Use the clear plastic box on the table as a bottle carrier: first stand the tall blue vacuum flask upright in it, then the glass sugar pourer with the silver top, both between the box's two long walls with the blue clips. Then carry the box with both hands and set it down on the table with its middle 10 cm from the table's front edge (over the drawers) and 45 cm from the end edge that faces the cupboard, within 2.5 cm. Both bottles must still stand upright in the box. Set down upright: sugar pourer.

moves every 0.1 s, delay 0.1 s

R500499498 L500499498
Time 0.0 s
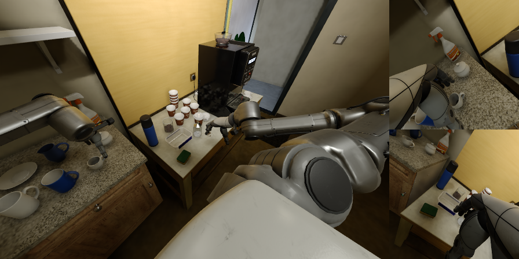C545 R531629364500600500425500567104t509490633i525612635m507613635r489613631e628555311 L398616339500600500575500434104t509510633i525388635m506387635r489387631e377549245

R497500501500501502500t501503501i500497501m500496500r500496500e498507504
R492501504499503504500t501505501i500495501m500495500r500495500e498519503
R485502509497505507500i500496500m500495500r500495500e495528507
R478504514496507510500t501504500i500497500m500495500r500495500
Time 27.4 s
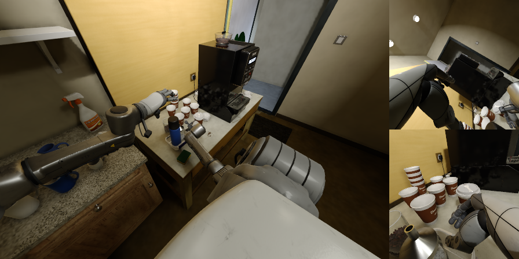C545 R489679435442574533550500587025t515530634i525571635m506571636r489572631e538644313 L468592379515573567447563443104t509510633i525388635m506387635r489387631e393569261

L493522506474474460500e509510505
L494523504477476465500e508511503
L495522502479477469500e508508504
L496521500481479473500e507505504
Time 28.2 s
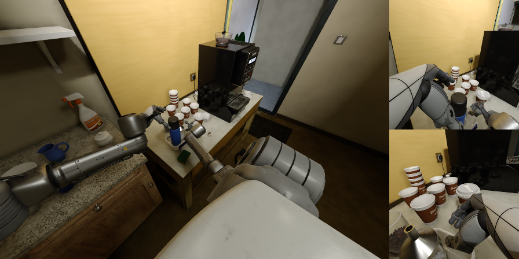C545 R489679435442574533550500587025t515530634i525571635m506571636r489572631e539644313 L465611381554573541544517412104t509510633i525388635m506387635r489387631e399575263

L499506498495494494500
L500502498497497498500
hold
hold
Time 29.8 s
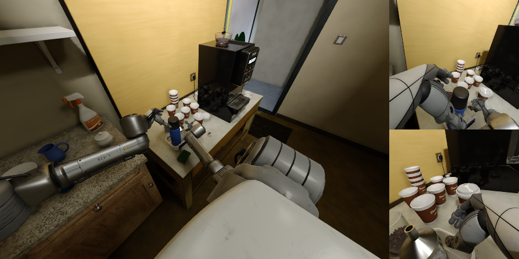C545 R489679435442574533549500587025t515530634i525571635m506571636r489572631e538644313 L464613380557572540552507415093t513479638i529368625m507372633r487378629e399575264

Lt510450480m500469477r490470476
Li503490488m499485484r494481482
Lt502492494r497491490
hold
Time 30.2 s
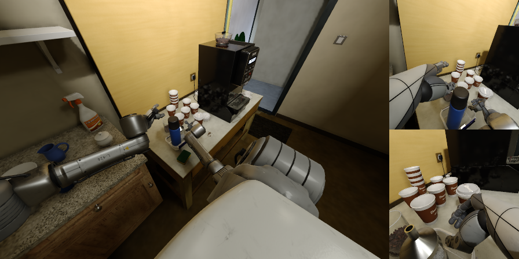C545 R489679435442574533549500587025t515530634i525571635m506571636r489572631e538644313 L464613380557572540552507415059t526414618i537343602m506334611r476342603e399575264

Lm500496495
L501500498t500499500
Re498502503 L501502498e501504501
L500503498e501505501
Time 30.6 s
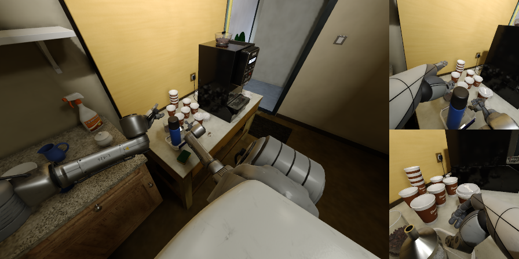C545 R489679435442574533549500587025t515530634i525571635m506571636r489572631e538644313 L465613380557572540552507415060t526412616i537342600m506331606r475340601e399575264

L500504498e501506501
Re500505504 L500505499e501506501
Re500506504 L500507498e501508501
Re500508504 L500508498e501510501
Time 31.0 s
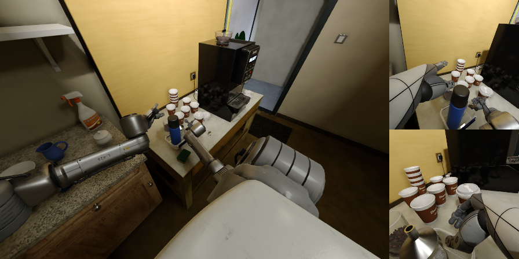C545 R489676435442574534550500587025t515530634i525571635m506571636r489572631e539644313 L465613380557572540552507415059t526412616i537342600m506330606r475340601e399575264

Re500510504 L500510498e501511501
R500498499e501511504 L500511499e501512501
R500497499e501512505 L500512499e501513501
Re501512505 L501513498e501515501
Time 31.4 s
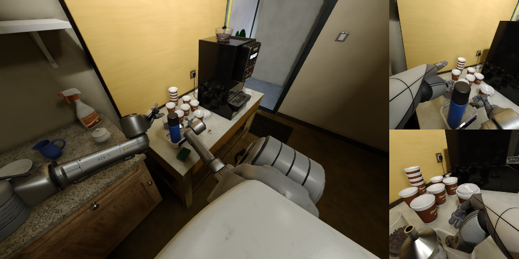C545 R489671435442574534550499587025t515530634i525571635m506571636r489572631e540643314 L464613380557572540552507415059t526412616i537342600m506330605r475340601e399574264

Re501513505 L501515498e501516501
Re500514506 L500516498e501517501
Re500516506 L500516498e501518501
Re501516507 L500517498e501519501
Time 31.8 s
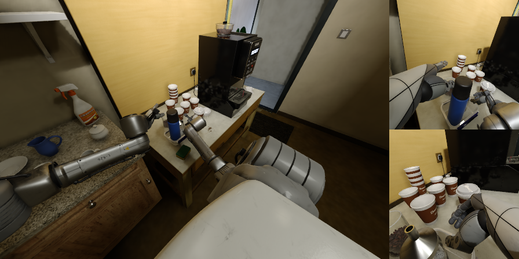C545 R489664435442574534550500587025t515530634i525571635m506571636r489572631e541642315 L465613380557572540552507415059t526412616i537342600m506330605r475340601e399574264

Re501516508 L500518499e501520501
Re500516508 L500519499e501520501
Re499517508 L500520498e501521501
Re499517508 L500520498e501522500
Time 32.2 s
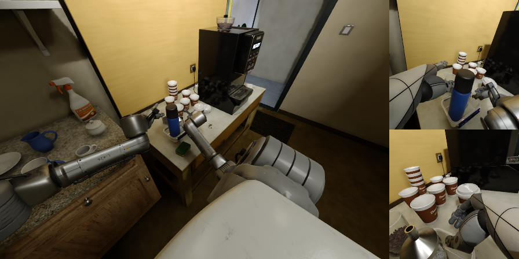C545 R489655435442574534550500587025t515530634i525571635m506571636r489572631e542641317 L465613380557572540552507415059t526412616i537342600m506330605r475340601e399574264

Re499516509 L500521498e501522501
Re499516509 L500521499e502522501
Re499516509 L500521499e502523501
R500498498e499516509 L501522498e502523500
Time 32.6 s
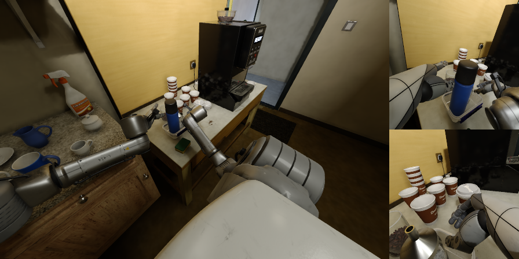C545 R489646435442574534550500587025t515530634i525571635m506571636r489572631e542640320 L464614380557572540552507415059t526412616i537342600m506330605r475340601e399575264

Re499515510 L501522498e501523500
Re498515510 L500521498e501522501
Re497515510 L500520499e501521501
Re498514510 L500519499e501520501
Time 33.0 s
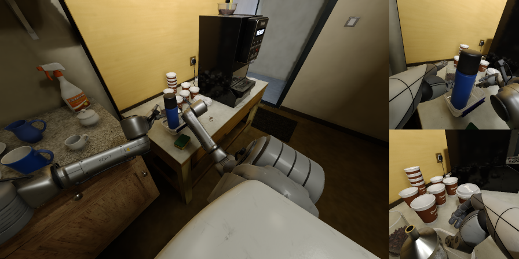C545 R489636435442574534550499587025t515530634i525571635m506571636r489572631e542638324 L464615380557572540552507415059t526412616i537342600m506330605r475340601e400576264

R500499499e498514510 L500518498e501519501
Re497514511 L500518498e500520501
Re497514511 L500519498e501521501
Re497513511 L500520499e501521501
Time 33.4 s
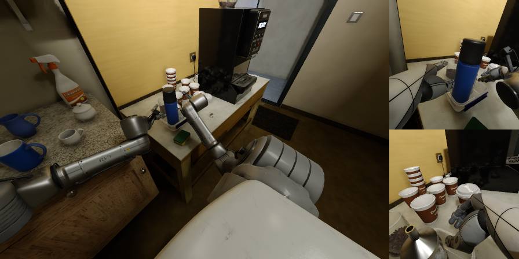C545 R489627435442574534550500587025t515530634i525571635m506571636r489572631e541636328 L464615380557572540552507415059t526412616i537342600m506330605r475340601e400575264

Re497513511 L500519499e501520501
Re497513511 L500518498e501520501
Re497513511 L500518498e501520501
Re496512511 L500518499e501519501
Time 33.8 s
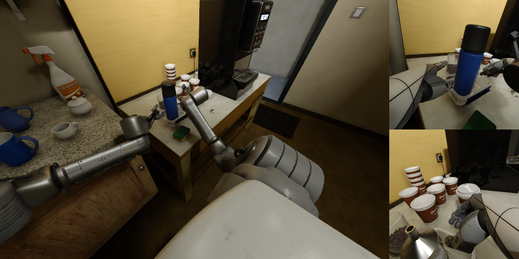C545 R489618435442574534550499587025t515530634i525571635m506571636r489572631e540633332 L464614380557572540552507415059t526412616i537342600m506330605r475340601e399575264

Re496512511 L500517499e501518501
Re497512511 L501515499e500518501
Re497511511 L501514498e500517501
Re497509509 L500513498e501515501
